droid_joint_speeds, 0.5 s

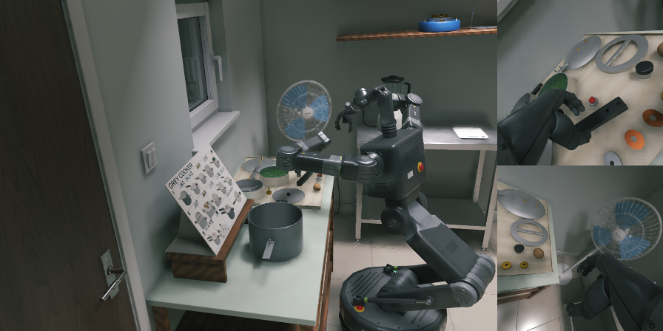R joints 141 64 -99 123 85 -88 65, 459 -262 204, 0 0 -100, 99 -12 0, 63, tips 15 7 124, 24 86 125, 7 86 125, -10 41 65, -21 39 59. L joints 108 30 -92 120 59 -97 103, 489 78 53, 0 0 -100, -97 -26 0, 37, tips 15 -21 125, 24 -73 125, 6 -73 125, -10 -40 66, -22 -39 60. Torso joints 157. Base. Camera -696 1638 911, 66 -65 -38, -72 -69 -7

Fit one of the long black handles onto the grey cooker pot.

[0.00, 0.00, 0.00, 0.00, 0.00, 0.00, 0.00, 0.34, 0.000, 0.000, 0.000, 0.000, 0.000, 0.000, 0.000, 0.000, 0.000, 0.000, 0.000, 0.000, 0.000, 0.000, 0.000, -0.03, -0.01, -0.02, 0.00, -0.03, 0.01, 0.02, 0.61, 0.000, 0.000, 0.000, 0.000, 0.000, 0.000, 0.000, 0.000, 0.000, 0.000, 0.000, 0.000, 0.000, 0.000, 0.000, 0.000, 0.000, 0.000, 0.000]
